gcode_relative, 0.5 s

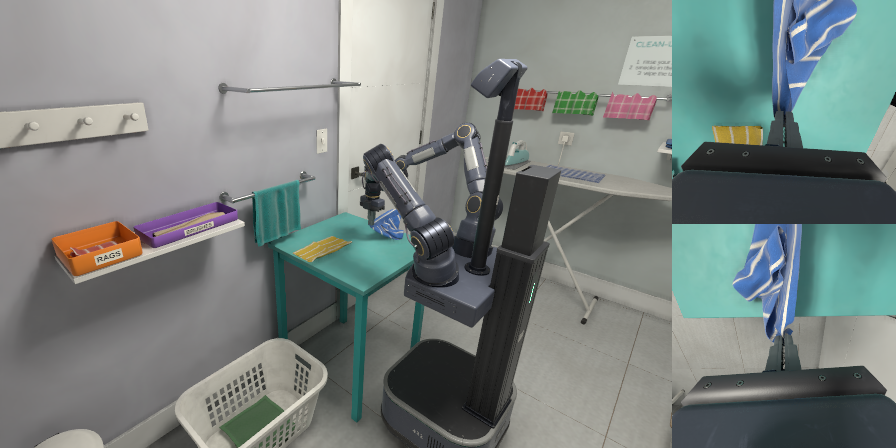R 504 -267 122, 0 0 -100, 100 8 0, 2. L 508 -55 103, 0 0 -100, -100 4 0, 2. Base. Camera -467 1231 796, 62 -67 -40, -73 -68 1

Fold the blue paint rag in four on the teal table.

T1 G91 G1 X6.6 Y18.5 Z56.2 A0.1 B0.0 C-1.3 S3.5
T2 G91 G1 X4.4 Y20.4 Z63.9 A0.0 B-0.1 C0.5 S2.9
